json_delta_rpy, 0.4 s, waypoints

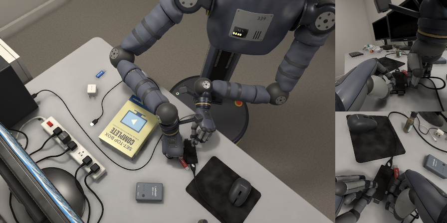R 469 -165 2, -35 18 -92, 93 20 -32, 0, tips 17 35 107, 19 55 109, 7 44 65, -10 42 58, -21 41 53. L 449 -119 23, 64 -25 -73, -72 -52 -46, 0, tips 16 -45 120, 18 -55 126, 7 -44 68, -10 -42 60, -21 -40 54. Base. Camera 880 -230 1028, -48 0 -88, -14 99 7

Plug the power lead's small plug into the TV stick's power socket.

{"right": {"position": {"x": -0.4, "y": 2.5, "z": -1.2}, "rotation": {"roll": 1.2, "pitch": -0.3, "yaw": 1.2}, "thumb": {"thumb_x": 1.5, "thumb_y": 8.5, "thumb_z": -4.6}, "index": {"index_x": 2.0, "index_y": -8.0, "index_z": -5.0}, "middle": {"middle_x": 0.0, "middle_y": 0.5, "middle_z": -1.1}, "ring": {"ring_x": -0.5, "ring_y": 0.5, "ring_z": -1.0}, "little": {"little_x": 0.1, "little_y": 0.0, "little_z": -1.7}}, "left": {"position": {"x": 0.4, "y": 0.4, "z": -2.6}, "rotation": {"roll": 0.1, "pitch": 0.2, "yaw": 0.0}, "thumb": {"thumb_x": -0.5, "thumb_y": 0.6, "thumb_z": 0.5}, "index": {"index_x": 1.0, "index_y": 3.0, "index_z": -1.0}, "middle": {"middle_x": 0.0, "middle_y": 0.0, "middle_z": 0.1}, "ring": {"ring_x": -0.1, "ring_y": -0.1, "ring_z": -0.2}, "little": {"little_x": 0.3, "little_y": 0.0, "little_z": -0.1}}}
